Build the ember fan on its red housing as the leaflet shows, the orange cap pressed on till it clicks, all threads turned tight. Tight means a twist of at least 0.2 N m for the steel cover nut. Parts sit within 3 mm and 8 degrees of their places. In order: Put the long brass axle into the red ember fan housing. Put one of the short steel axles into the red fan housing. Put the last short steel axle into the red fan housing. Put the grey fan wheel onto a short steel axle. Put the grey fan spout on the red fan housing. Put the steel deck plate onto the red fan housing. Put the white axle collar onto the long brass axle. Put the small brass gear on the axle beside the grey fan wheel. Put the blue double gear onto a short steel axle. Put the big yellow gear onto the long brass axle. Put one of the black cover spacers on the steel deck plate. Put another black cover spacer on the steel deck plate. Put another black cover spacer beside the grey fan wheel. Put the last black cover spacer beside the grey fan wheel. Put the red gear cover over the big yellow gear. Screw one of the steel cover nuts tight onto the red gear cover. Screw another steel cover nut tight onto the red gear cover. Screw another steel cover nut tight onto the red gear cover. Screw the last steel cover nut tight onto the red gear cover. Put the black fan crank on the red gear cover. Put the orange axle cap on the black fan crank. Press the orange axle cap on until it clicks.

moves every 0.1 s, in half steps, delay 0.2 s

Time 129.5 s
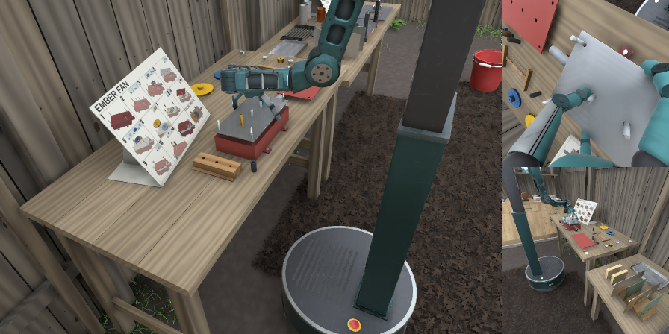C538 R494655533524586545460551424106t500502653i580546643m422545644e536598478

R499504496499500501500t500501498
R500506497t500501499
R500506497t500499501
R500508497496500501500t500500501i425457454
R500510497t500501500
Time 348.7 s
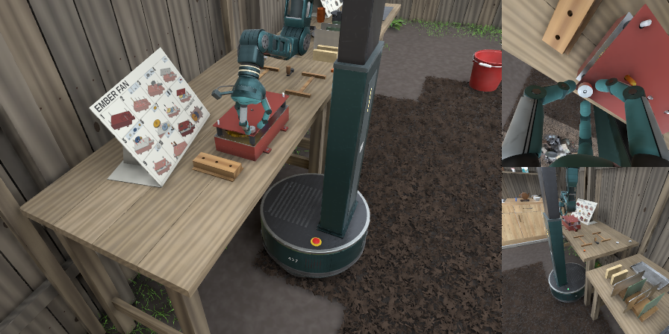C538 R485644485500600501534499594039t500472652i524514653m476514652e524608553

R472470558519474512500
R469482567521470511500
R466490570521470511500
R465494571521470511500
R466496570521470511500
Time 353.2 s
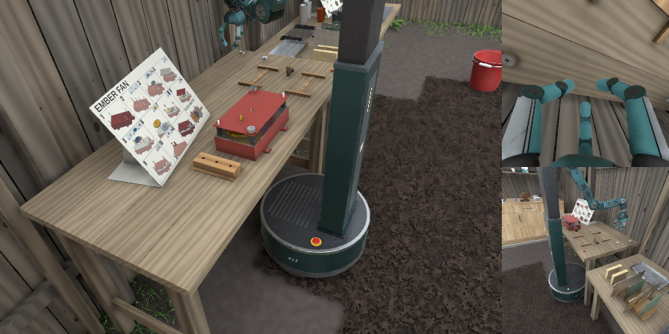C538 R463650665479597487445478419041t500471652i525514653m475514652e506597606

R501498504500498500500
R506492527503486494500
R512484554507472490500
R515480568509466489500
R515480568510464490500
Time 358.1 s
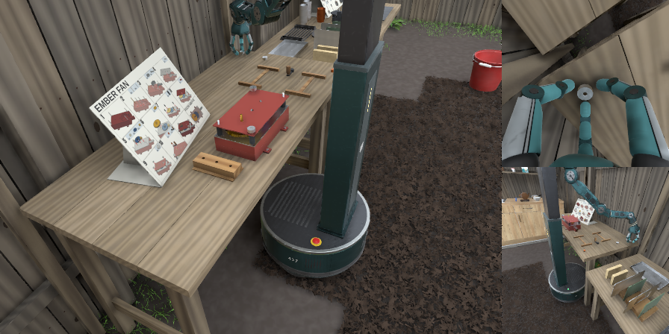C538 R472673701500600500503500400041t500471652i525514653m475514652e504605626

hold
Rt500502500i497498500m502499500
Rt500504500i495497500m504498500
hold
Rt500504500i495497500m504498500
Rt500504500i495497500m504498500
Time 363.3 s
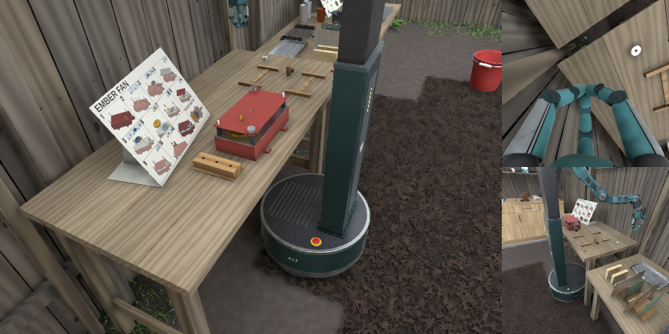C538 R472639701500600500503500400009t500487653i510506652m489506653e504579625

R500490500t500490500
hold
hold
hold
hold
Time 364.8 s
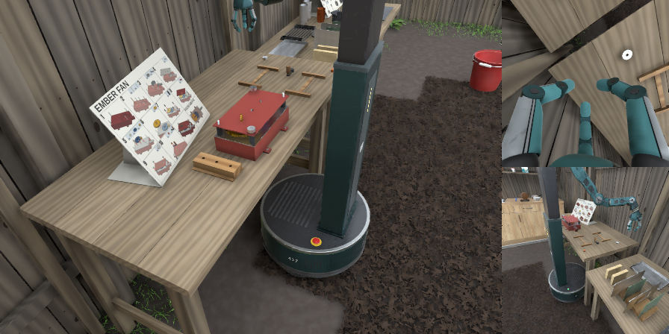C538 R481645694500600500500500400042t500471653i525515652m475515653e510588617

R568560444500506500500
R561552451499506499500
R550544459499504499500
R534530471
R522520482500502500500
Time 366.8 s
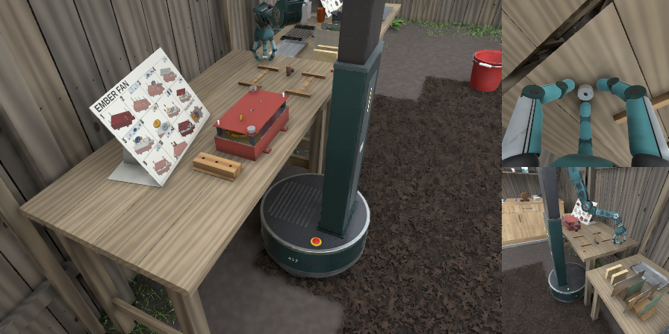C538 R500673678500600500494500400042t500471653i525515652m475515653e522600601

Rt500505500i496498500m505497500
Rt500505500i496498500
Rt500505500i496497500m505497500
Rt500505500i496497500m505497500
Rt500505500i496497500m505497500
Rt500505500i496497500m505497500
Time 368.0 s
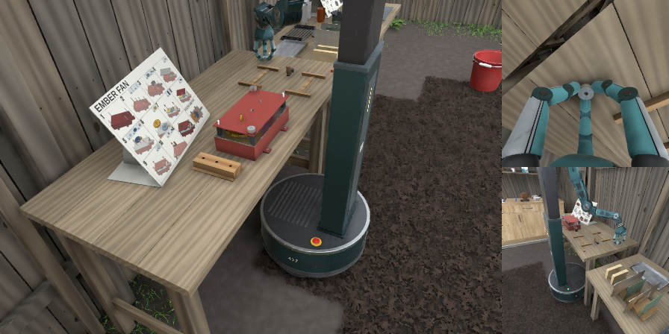C538 R500673678500600500494500400021t500482652i517510652m484509653e522600601

hold
R500488500t500511495
R499476499500498500500
R495458488500496500500
R490448474499492499500
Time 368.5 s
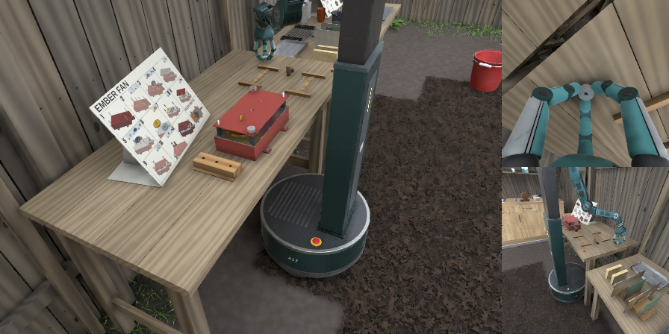C538 R500671678500600500494500400019t500483652i517510652m485509652e522600600

R479452443500480497500
R469466414500470497500
R466476395500466497500
R466480393500466497500
R468484393500466497500
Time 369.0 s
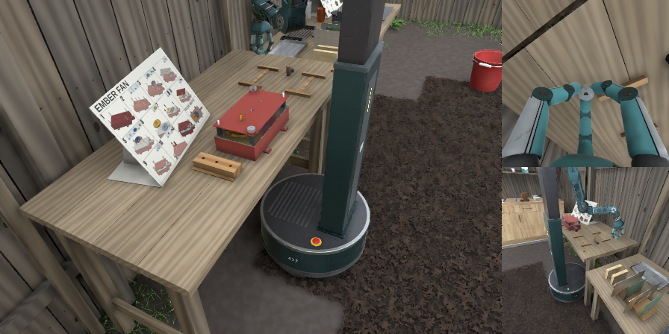C538 R495660665502600501511501401019t500483652i517510652m485509652e526605585

R470484394499468499500
R470482394497468500500
R468482393497468500500
R468480393497470500500
R470480394496470501500
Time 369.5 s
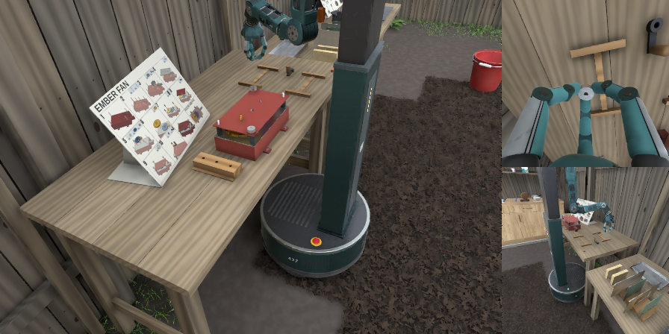C538 R487655636503600502540501409019t500483652i517510652m485509652e536606568

R470480394494470500500
R468480393494470500500
R467480394496468501500
R468480393496466501500
R470480391496466501500
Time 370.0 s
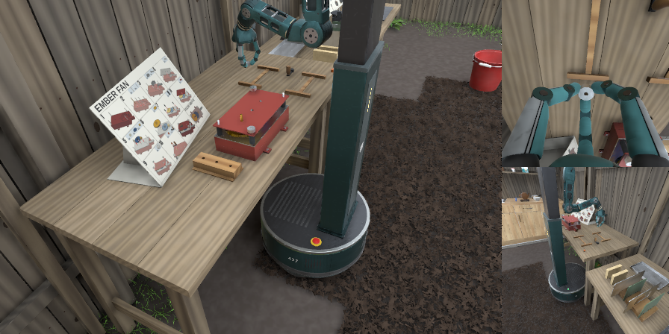C538 R479650608503600501564499423019t500483652i517510652m485509652e546605564

R473480391497466500500
R474480390497466500500
R474480390496466501500
R477480390496468501500
R477480390496468501500
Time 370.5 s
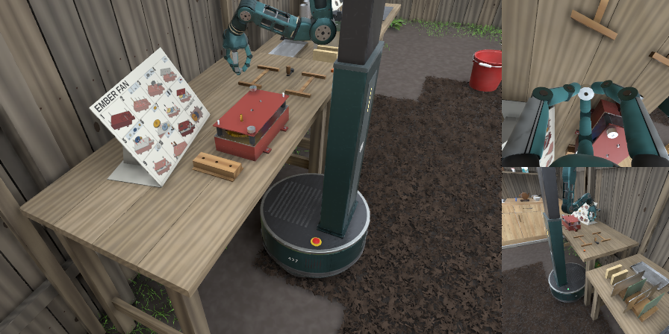C538 R472644579503600501585498447019t500483652i517510652m485509652e548605570

R478480389496468501500
R478480389496470501500
R480480387496470501500
R480480387497470500500
R480480387497468500500
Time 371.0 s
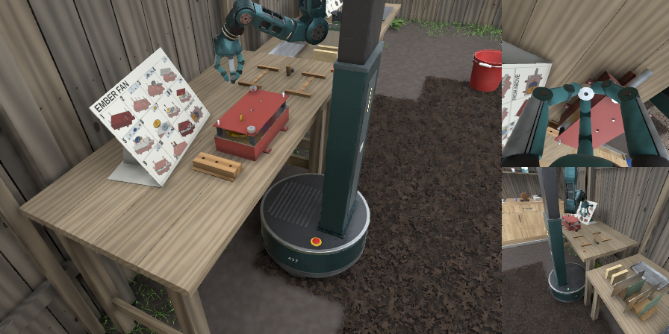C538 R467639550502600500597498474019t500483652i517510652m485509652e537606571

R478478389497468500500
R480476390499466501500
R483476390499466501500
R484480392499466501500
R485486396500466503500
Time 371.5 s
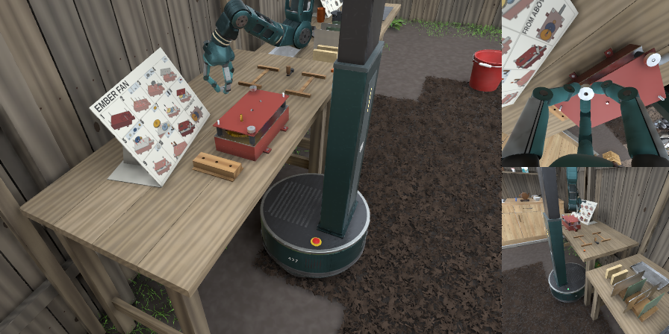C538 R462633521501600500600499504019t500483652i517510652m485509652e522605559

R489506415500472503500
R492526439499480501500
R497532470499488501500
R499526493
R501516501
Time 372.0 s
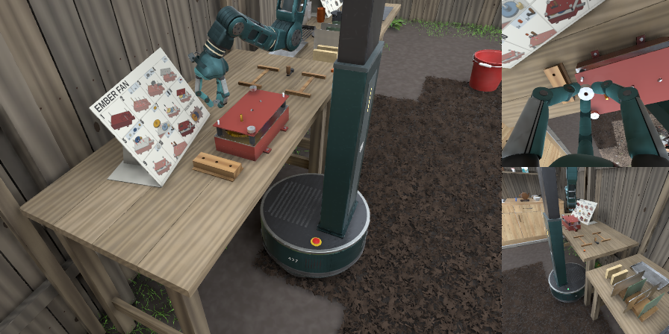C538 R459634499500600500596500528019t500483652i517510652m485509652e516602549

hold
hold
Ri486490492m514492492
R499500501i486490492
R499504501i486490492
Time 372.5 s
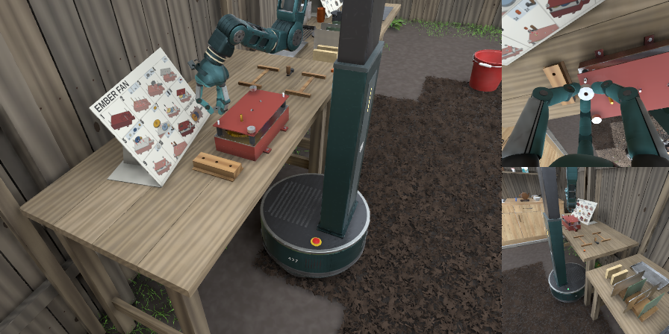C538 R459637498500600500596500529019t500483652i517510652m485509652e517602550

R500510500i486490493
R500512500i486490493
R501512499i486490493
R500510500i486490492
R500510500t500512494i486490492
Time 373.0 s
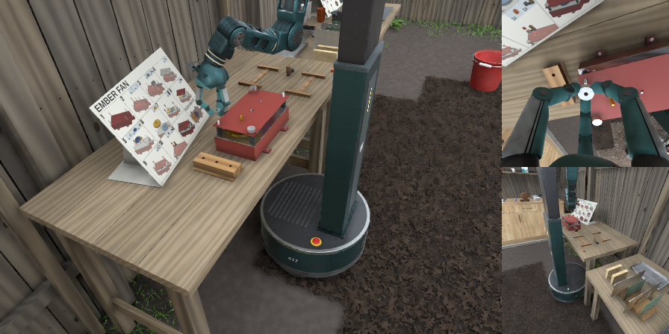C538 R459639498500600500596500529019t500483652i517510652m485509652e517602551

R500512500i486490492
R500512500i486490492
R500512500501500501500i486490492
R501510499i486490492
R501510499i486490492
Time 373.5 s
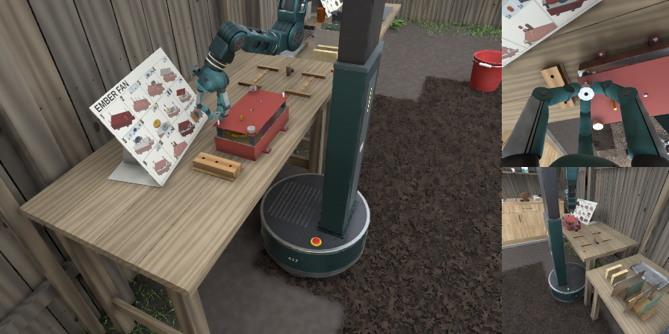C538 R459642498500600500596500529019t500483652i517510652m485509652e518603551

R500512500i486490492
R500512500i486490492
R500512500i486490492
R500510500i486490492m514493493
R500510500i486490492m514493493
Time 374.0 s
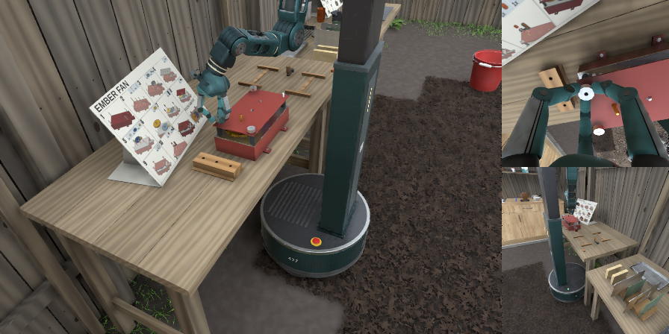C538 R459645498499600500596501529019t500483652i517510652m485509652e518603552

R500510500i486490492m514493493
Ri486490492m514493493
R500500500i486490492m514493493
Ri486490493m514493493
Ri486490492m514493493
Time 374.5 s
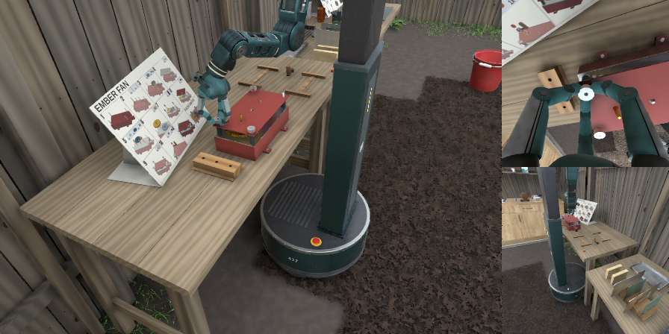C538 R459647498499600500596501529019t500483652i517510652m485509652e518603552

R500500500i486490492m514493492
Ri486490492m514493493
Ri486490492m514493493
Rt500506497i492494496m508496496
Rt500501500i499499500m501500500
Rt500499500i501500500m499500500
Rt500499500i501501500m499501500
Rt500498500i502501500m499501500
Rt500498500i502501500m498501500
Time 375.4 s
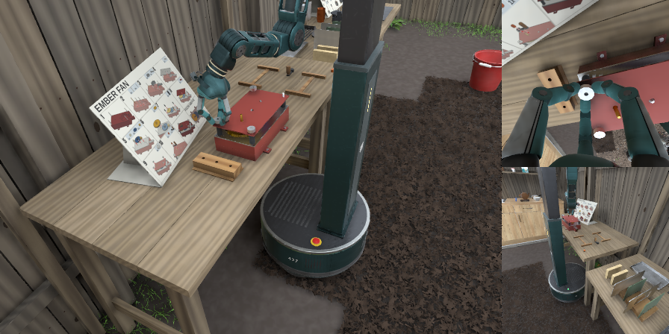C538 R459647498499600500596501529023t500481652i519511652m483510653e518603552

Rt500497500i502501500m498501500
Rm497502500
Rt500498500
hold
R487500498t500499500
R464502490499500499500t500499500
R477504484
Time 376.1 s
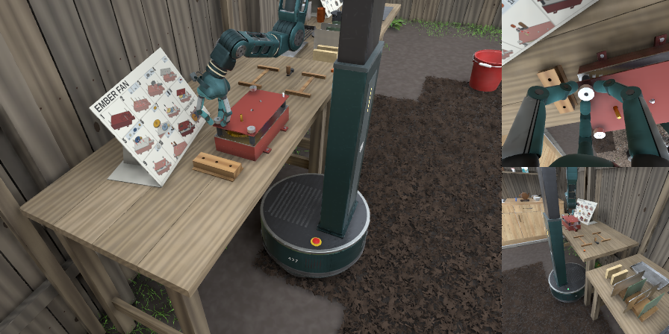C538 R459647498499600500596501529030t500477652i521512653m480512653e518603551

R535502479499500499500
R565500499
R535500547i494497498
R483500555
R446504507
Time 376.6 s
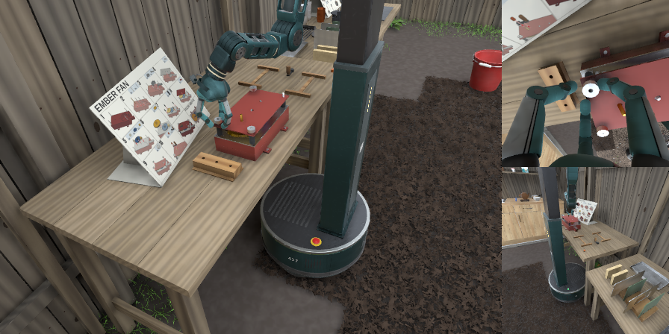C538 R462647497500600499596500529033t500475653i523513653m480512653e520604553

R459500456t500504499
R520498451t500501500
R558502489
R535500544i495497499
R484498556i495497499
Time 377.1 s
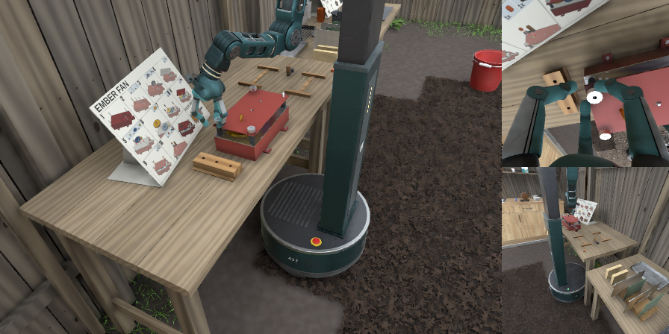C538 R459648495501600500596499529035t500477652i526515654m479512653e519603551

R447502508i499499500
R459500456t500504499
R520500448t500501500
R557502488
R535502544
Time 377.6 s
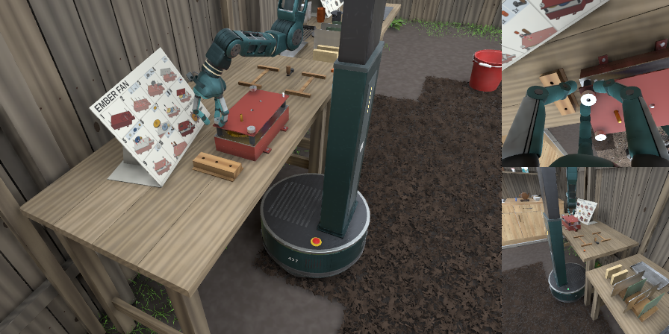C538 R455647497500600500596500529033t500477653i522513653m478513653e517602550

R485500557i495497499
R447500508i499499500
R459500456
R519500447
R559502487
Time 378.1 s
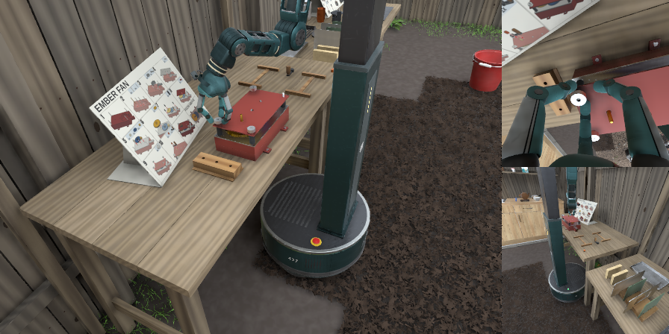C538 R456647499500600499596500529034t500476653i520512653m475514654e516602550

R537500545i495497498
R485500557i495497498
R446502509i498499499
R459500456t500504498
R519498447t500501499
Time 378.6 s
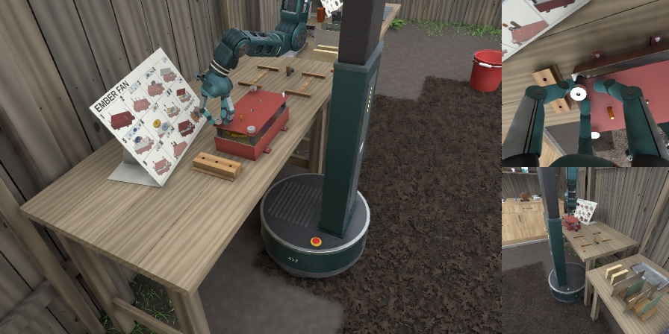C538 R459647502500600500596500529032t500475653i521512652m479512653e518603553

R556502486
R535502544i495497499
R485498557i495497499
R447500508
R460500458i499500500
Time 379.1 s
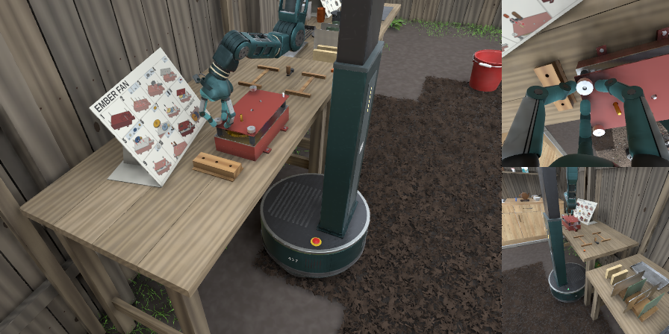C538 R461647500500600500596500529034t500472653i521512653m479512653e520604555

R520500448
R557502485i501500500
R535502544
R485500557i495497498
R447500508i498499500
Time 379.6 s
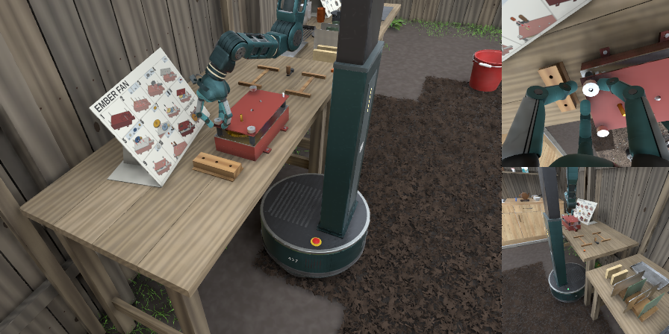C538 R461648496500600500596500529033t500476652i523513653m479512653e520604553

R459500456
R520500448
R557502488
R535500544i495497498
R485500557i495497498
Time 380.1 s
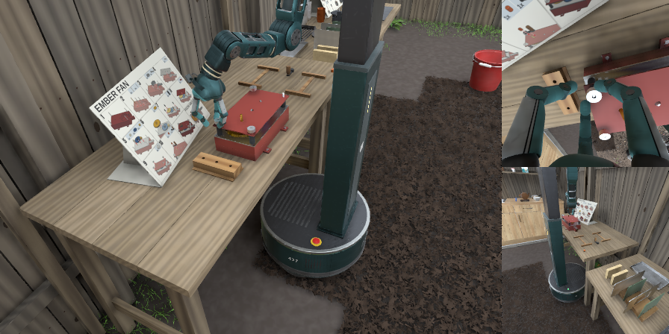C538 R459647495500600500596500529035t500476652i526515654m479512653e519603551

R447502508i499499499
R459500456
R519498447
R563502465
R554500482
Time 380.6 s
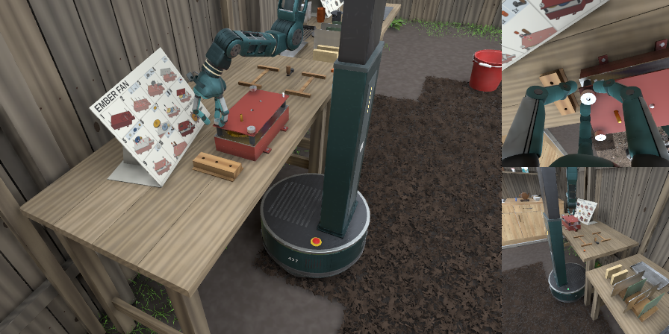C538 R455647497500600500596500529033t500476652i522513653m478513653e517602549

R523498495i493496498
Ri498499500
hold
hold
hold
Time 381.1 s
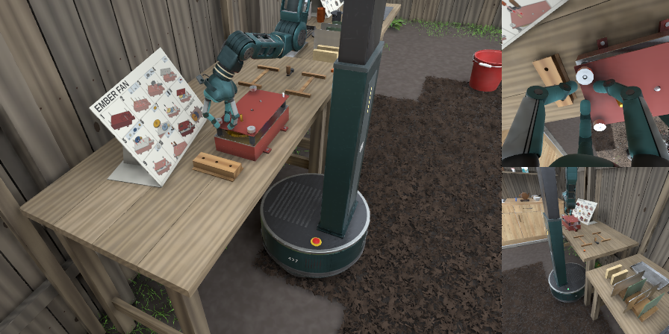C538 R464647494500600500596500529031t500477652i520512652m479512653e520603550

R500500500
R500500500
hold
hold
R484500545
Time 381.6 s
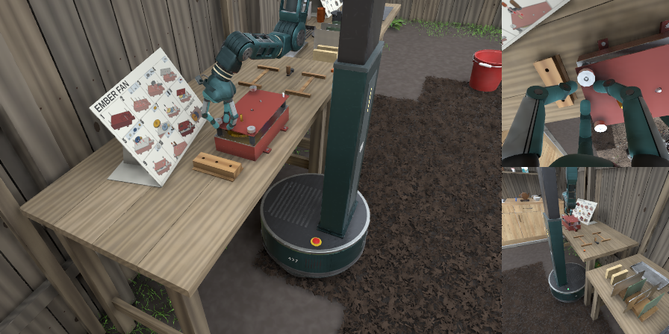C538 R464647493500600500596500529031t500477652i520512653m479512653e519603550

R470500577
R449500534
R447500470
R495498445
R552502462m507496498
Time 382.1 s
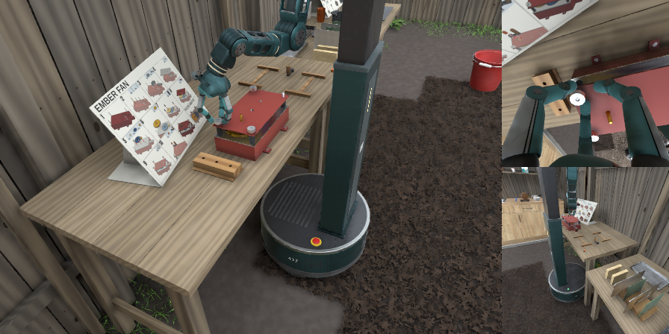C538 R457647501501600499596499529035t500476652i520512653m474515654e516602551

R547504521m502499499
R503500562i494497498
R459500530
R446500468
R491498443
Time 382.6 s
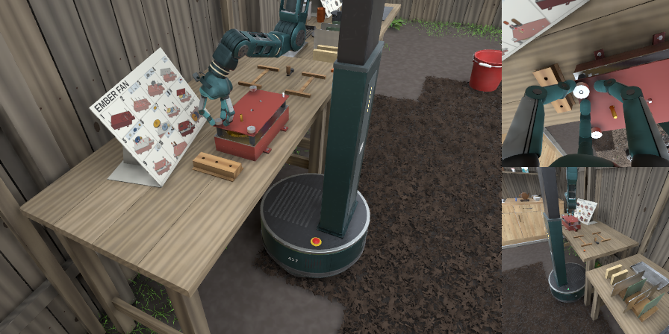C538 R459648503500600500596500529032t500475653i521512653m479512652e519604554

R551502464i501500500m506496498
R549502520m502499500
R508500561i494496498
R459498530
R446500468i499499500
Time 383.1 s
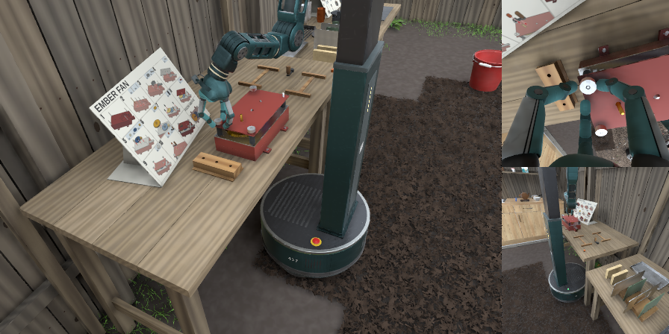C538 R461647499500600500596500529034t500474653i522513653m479512652e520604555

R492498442
R547504459m506497498
R546504520m502499499
R506500562i494496499
R462498530i497498499
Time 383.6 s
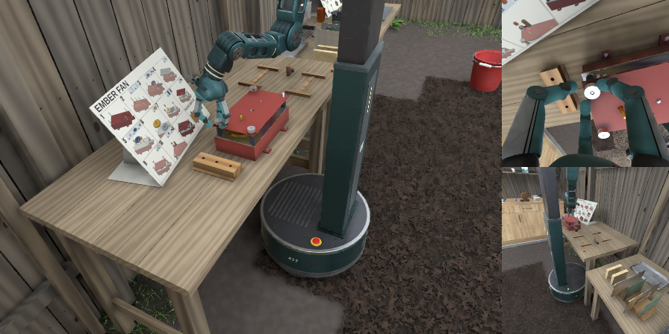C538 R460648495500600500596500529034t500477652i525514653m479512653e520603552

R447500467i499499500
R492498442
R548502461i501500500m506497498
R549504520m502499499
R509500563i493496498
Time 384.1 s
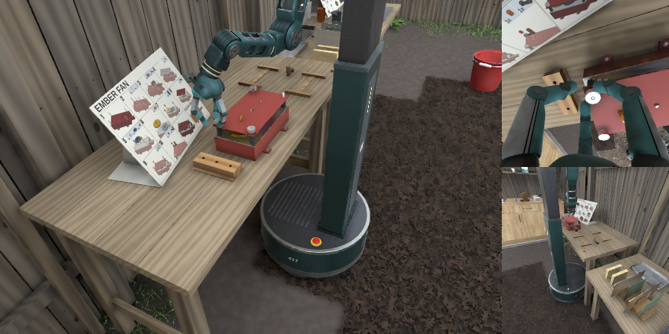C538 R457647496500600500596500529035t500476652i525514654m478512653e518602550

R462498530
R446500468i499499500
R491498443m501499500
R549502462m505497499
R549504520
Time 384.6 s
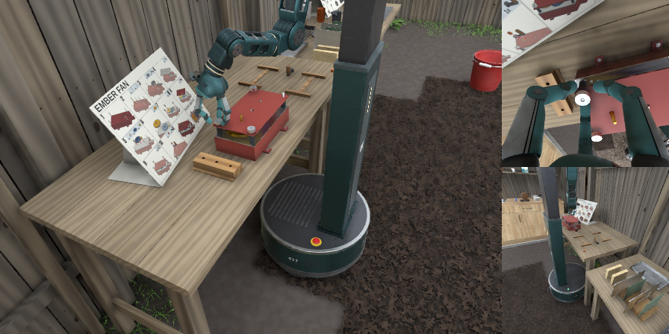C538 R455647498500600499596500529033t500476652i520512652m476514653e516602549

R511500561
R462498530i497498499
R446500468i499499500
R491500443
R549502462i501500500
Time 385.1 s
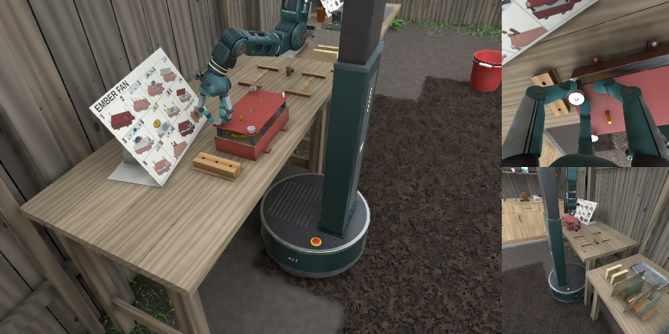C538 R457648501501600500596499529034t500476652i520512652m475515654e516602551

R550502522
R515500563i494496498
R487498536500490500500i496498499
R485500484500480500500i499499500
R486500467500474500500
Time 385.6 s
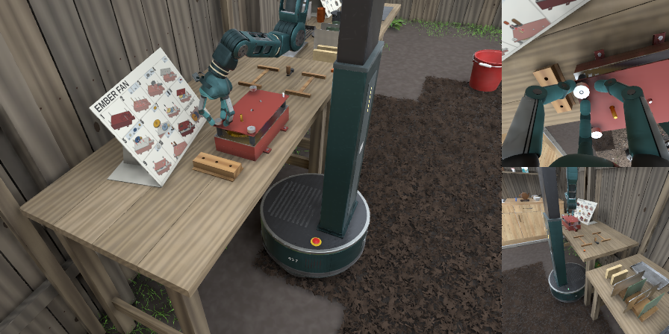C538 R460648503500600500595500530033t500475653i521512652m479512653e520604555

R492502480500472500500
R500502494500472500500
R503498503500476500500
R504498504500486500500
hold
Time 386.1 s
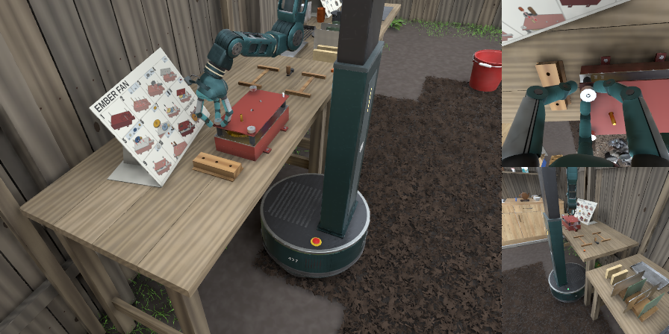C538 R458648498500600500585500552031t500477652i520512652m480512652e518603554

hold
hold
hold
hold
R503498503
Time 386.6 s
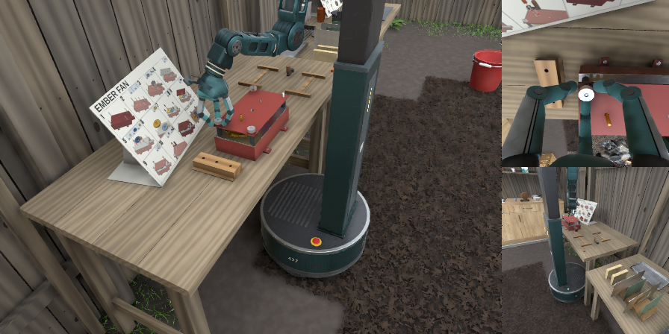C538 R458648498500600500583500555031t500477652i520512652m480512652e518603554

R504498504
hold
hold
hold
Rt500504500i496497500m504497500
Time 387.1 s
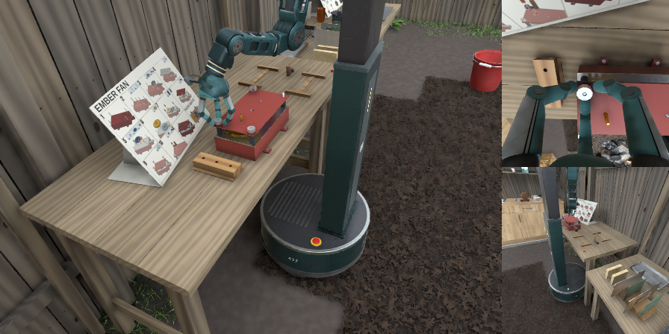C538 R459647499500600500583500555031t500477652i520512652m480512652e519604554

hold
Rt500504500i495497500m504497500
Ri495497500m505497500
Rt500499500i495497500m501500500
Rt500506497i492495495m509495495
